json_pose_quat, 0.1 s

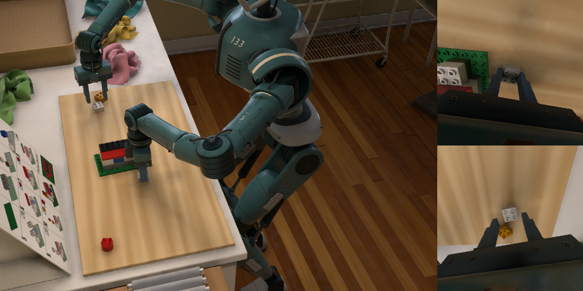R 516 -191 866, 0 0 -100, 98 19 0, 47. L 428 171 834, 0 0 -100, 7 100 0, 31. Base. Camera 584 1429 2035, -22 -72 -66, -96 27 3
{"right": {"position": [0.516, -0.191, 0.866], "rotation": [0.000, -0.635, -0.773, 0.002], "gripper": 0.047}, "left": {"position": [0.428, 0.171, 0.834], "rotation": [0.000, -0.037, -0.999, -0.002], "gripper": 0.031}, "base": [0.000, 0.000, 0.000]}

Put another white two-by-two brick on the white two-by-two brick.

{"left": {"position": [0.428, 0.171, 0.838], "rotation": [0.000, -0.036, -0.999, -0.001], "gripper": 0.017}}
